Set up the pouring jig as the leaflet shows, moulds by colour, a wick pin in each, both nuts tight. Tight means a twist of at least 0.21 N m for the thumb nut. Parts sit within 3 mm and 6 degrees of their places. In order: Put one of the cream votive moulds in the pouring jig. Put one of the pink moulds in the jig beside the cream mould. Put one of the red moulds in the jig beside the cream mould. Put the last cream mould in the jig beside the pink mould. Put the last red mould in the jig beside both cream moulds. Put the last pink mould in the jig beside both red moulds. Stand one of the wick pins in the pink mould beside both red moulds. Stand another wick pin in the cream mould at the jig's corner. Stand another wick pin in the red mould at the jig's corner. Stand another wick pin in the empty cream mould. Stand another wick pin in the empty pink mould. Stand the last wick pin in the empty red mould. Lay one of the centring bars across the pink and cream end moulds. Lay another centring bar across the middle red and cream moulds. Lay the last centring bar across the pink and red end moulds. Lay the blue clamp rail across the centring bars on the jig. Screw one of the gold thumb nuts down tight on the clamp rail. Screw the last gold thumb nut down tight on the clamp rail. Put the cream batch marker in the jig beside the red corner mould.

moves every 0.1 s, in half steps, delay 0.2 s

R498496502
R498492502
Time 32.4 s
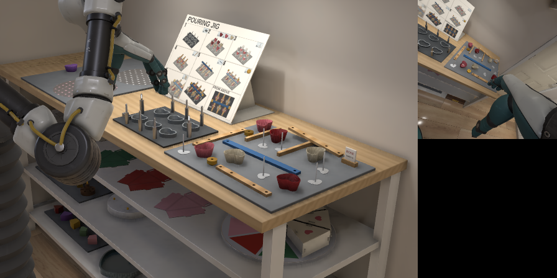C522 R461591549500600500588500548096t515488623i521606624m504606625r487607622l472604602e440598481

R498480502e495482491
R496464501e493466493
R496450501500500498500e491454493
R495444503e496452499
R497446504e494452499
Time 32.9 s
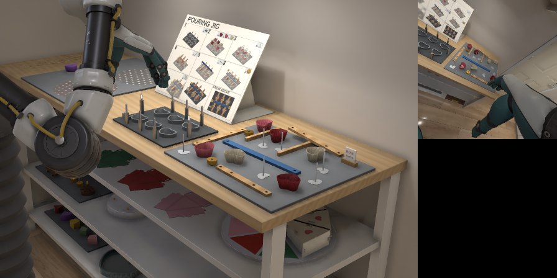C522 R461586548500600501588500548096t515488623i521606624m504606625r487607622l472604602e440595481

R498448502e493450495
R498452502e491452491
R498452502e493452491
R497454504e493454493
R497454504e493454493
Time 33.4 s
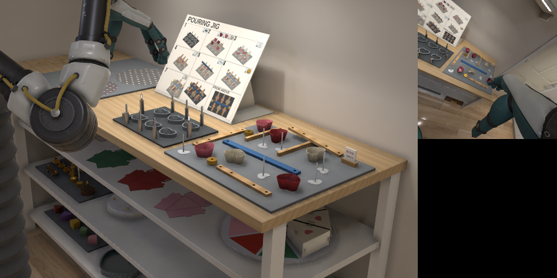C522 R461574548501600501588499548096t515488623i521606624m504606625r487607622l472604602e439583483

R497452504e493452493
R498456502e493454491
R498464502e492460489
R498480502e488470484
Re490482486
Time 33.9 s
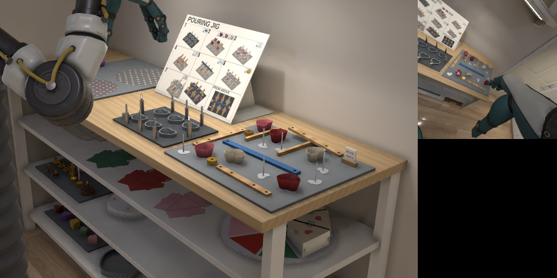C522 R461562548501600501588499548096t515488623i521606624m504606625r487607622l472604602e438572483

hold
hold
R499494504500500500500
hold
hold
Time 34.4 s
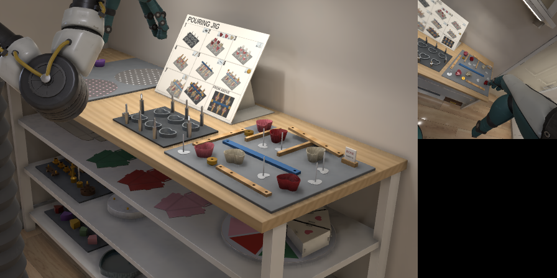C522 R461561548501600501588499548096t515488623i521606624m504606625r487607622l472604602e436569482

hold
R497496506502500500500
R497496510506502503500
R496496514510504503500
R497496518512504504500
R497496522515504506500
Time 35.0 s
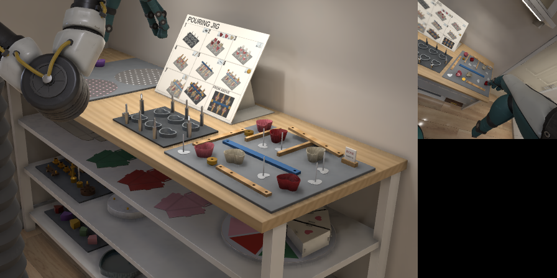C522 R461561549500600502588499548096t515488623i521606624m504606625r487607622l472604602e437569483

R496496528519506507500
R494496529521508509500
R493494533525508512500
R495492538528510514500
R494490540532510517500
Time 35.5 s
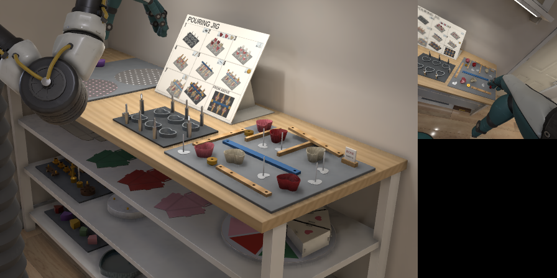C522 R460560554495599515590498544096t515488623i521606624m504606625r487607622l472604602e436570483

R492488543536512519500
R492484543537514522500
R491482545541514526500
R491478545542516528500
R491474545544516533500
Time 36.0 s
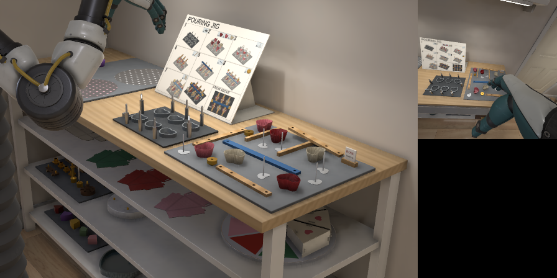C522 R458558566483588545594502534096t515488623i521606624m504606625r487607622l472604602e434573483

R494470544547518537500
R496466542549518541500
R499462538552518546500
R501458533553518550500
R506456527555520554500
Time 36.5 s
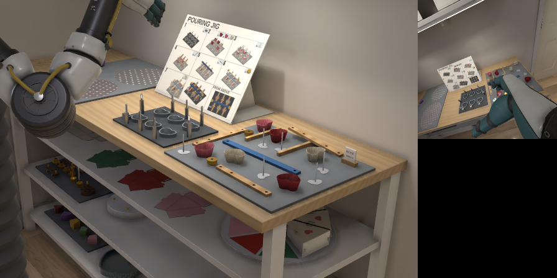C522 R457551578469555578595520523096t515488623i521606624m504606625r487607622l472604602e430577483

R511454522554520558500
R518454515558518563500
R523454507559516567500
R531454498558516571500
R538458489560516573500
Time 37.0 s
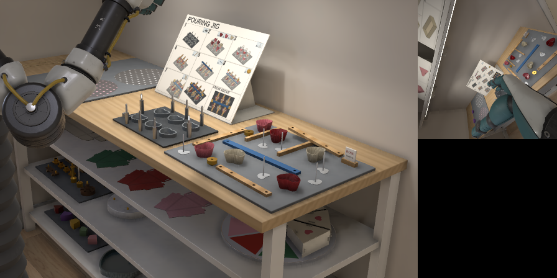C522 R459537585472495596580553526096t515488623i521606624m504606625r487607622l472604602e426582483

R543464482562514576500
R550472473563512578500
R556478464565510578500
R561488456569510579500
R566498449571510579500
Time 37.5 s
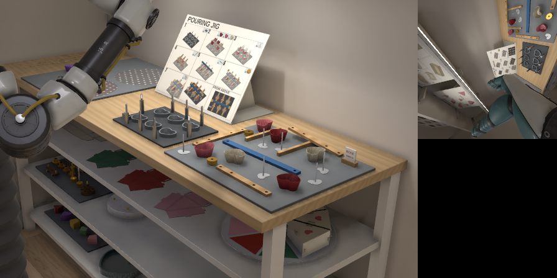C522 R472526581507438578541573554096t515488623i521606624m504606625r487607622l472604602e420587483

R567510441573508579500
R566520437576506578500
R564534433578508576500
R563546428578508574500
R557556425581508568500
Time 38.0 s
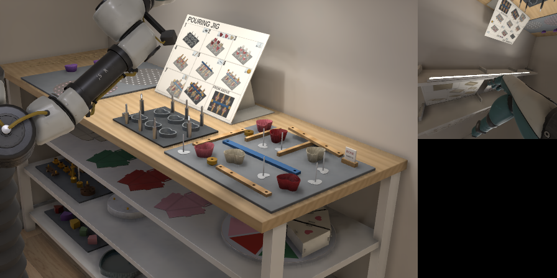C522 R491526565563428530502540592096t515488623i521606624m504606625r487607622l472604602e413591482

R553566425584512565500e467518503
R547576424584514563500
R540582421585516557500
R532592422585518553500
R522596420584524547500
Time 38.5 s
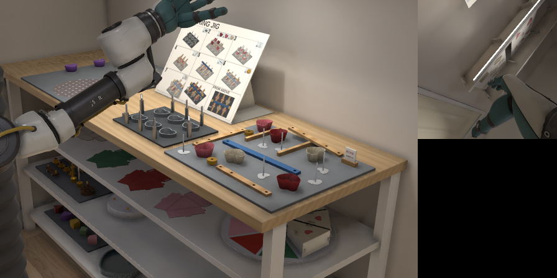C522 R508544543596475485506470595096t515488623i521606624m504606625r487607622l472604602e405595482

R513600421583528542500
R505600422581530538500
R497602421580534534500
R490604418578540532500
R483600421573544527500
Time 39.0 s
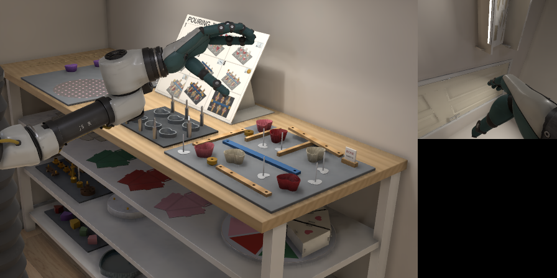C522 R514569523591528470541426553096t515488623i521606624m504606625r487607622l472604602e398597481

R477596424567548524500
R472586429560550521500
R471576437552548520500
R469564447544546520500
R470554455537542522500
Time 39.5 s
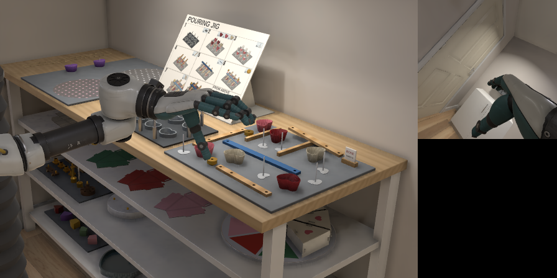C522 R509600500565571475566430474096t515488623i521606624m504606625r487607622l472604602e392599480

R472544468531538523500
R477534478525530526500
R481524491520524527500
R484514500516516527500
R485508506514510526500
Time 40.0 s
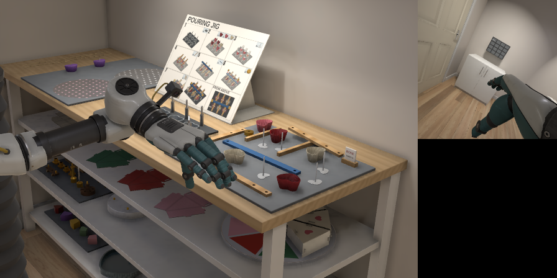C522 R500615489541589482560458432096t515488623i521606624m504606625r487607622l472604602e394599481

R488502510512506526500
R490498513511502524500
R490494515511498522500
R492492515509496520500
R492492515508496517500
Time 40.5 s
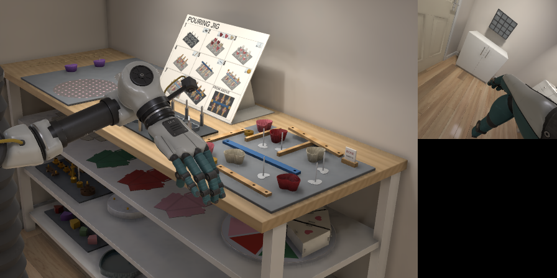C522 R496619490519598491560481422096t515488623i521606624m504606625r487607622l472604602e400597483

R494492515506496515500
R494492513504496513500
R494492511505496511500
R495494509503498507500
R497494506501498504500
